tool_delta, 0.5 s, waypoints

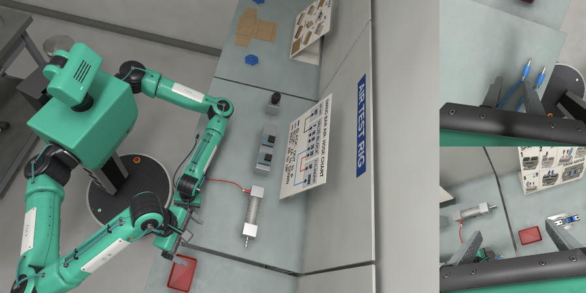R -20 855 134, 50 85 -18, -35 0 -94, 110. L -50 1249 332, -2 98 -18, -99 0 12, 36. Base. Camera 2177, 7 89 46, 100 -7 0

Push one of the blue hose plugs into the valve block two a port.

R500500500500500500500 L512528516496498519500 B500500500
